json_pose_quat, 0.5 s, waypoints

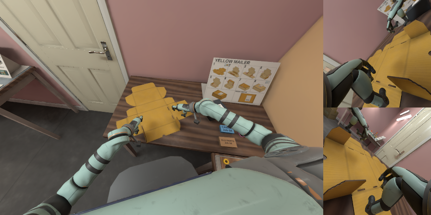R 423 -216 866, 17 17 -97, 68 70 24, 29, tips 13 10 91, 13 68 91, 5 36 63. L 389 31 866, 21 -12 -97, -84 49 -24, 29, tips 13 -10 91, 13 -68 91, 5 -37 63. Base. Head -14 52. Camera 84 -20 1454, 56 -15 -81, -24 -97 1
{"right": {"position": [0.423, -0.216, 0.866], "rotation": [0.045, 0.372, 0.920, 0.112], "gripper": 0.029, "thumb": [0.013, 0.010, 0.091], "index": [0.013, 0.068, 0.091], "middle": [0.005, 0.036, 0.063]}, "left": {"position": [0.389, 0.031, 0.866], "rotation": [0.060, -0.496, 0.860, -0.106], "gripper": 0.029, "thumb": [0.013, -0.010, 0.091], "index": [0.013, -0.068, 0.091], "middle": [0.005, -0.037, 0.063]}, "base": [0.000, 0.000, 0.000], "head": [-0.244, 0.908]}

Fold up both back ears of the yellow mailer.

{"right": {"position": [0.569, -0.237, 0.847], "rotation": [0.046, 0.375, 0.919, 0.109], "thumb": [0.014, 0.010, 0.091], "index": [0.013, 0.069, 0.091], "middle": [0.005, 0.036, 0.062]}, "left": {"position": [0.523, 0.097, 0.848], "rotation": [0.060, -0.496, 0.860, -0.105], "thumb": [0.013, -0.011, 0.091], "index": [0.013, -0.068, 0.092], "middle": [0.005, -0.037, 0.062]}}
